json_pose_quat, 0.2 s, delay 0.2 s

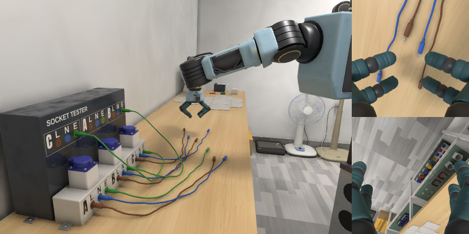R 346 -249 358, 0 0 -100, 0 100 0, 112, tips 19 -66 131, 19 66 131, -19 66 131, -19 -66 131. L 512 337 104, -3 -1 -100, 20 98 -1, 31, tips 19 23 109, 19 -23 109, -19 -24 109, -19 23 109. Base. Camera -565 738 416, 93 -27 -26, -27 -96 0
{"right": {"position": [0.346, -0.249, 0.358], "rotation": [0.001, 0.000, -1.000, 0.001], "gripper": 0.112, "thumb": [0.019, -0.066, 0.131], "index": [0.019, 0.066, 0.131], "middle": [-0.019, 0.066, 0.131], "ring": [-0.019, -0.066, 0.131]}, "left": {"position": [0.512, 0.337, 0.104], "rotation": [0.014, -0.098, -0.995, 0.006], "gripper": 0.031, "thumb": [0.019, 0.023, 0.109], "index": [0.019, -0.023, 0.109], "middle": [-0.019, -0.024, 0.109], "ring": [-0.019, 0.023, 0.109]}, "base": [0.000, 0.000, 0.000]}

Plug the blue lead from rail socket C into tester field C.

{"right": {"position": [0.346, -0.250, 0.358], "rotation": [0.000, 0.000, -1.000, 0.001]}, "left": {"position": [0.559, 0.253, 0.067], "rotation": [0.010, -0.239, -0.971, 0.000], "index": [0.019, -0.024, 0.110], "ring": [-0.019, 0.024, 0.110]}}
